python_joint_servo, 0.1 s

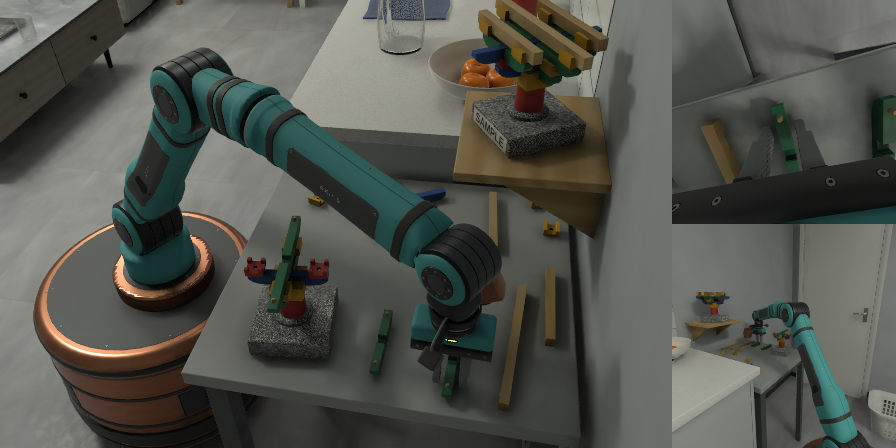R joints 37 33 68 0 78 -119, 795 -544 22, 0 0 -100, -99 13 0, 27. Base. Camera 762 -1138 805, -15 76 -64, 99 14 -7
arm.servo_j([0.638, 0.577, 1.189, -0.003, 1.367, -2.076])
arm.gripper.move(0.027)
base.move(0.000, 0.000, 0.000)

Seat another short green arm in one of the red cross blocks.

arm.servo_j([0.637, 0.578, 1.201, -0.003, 1.354, -2.076])
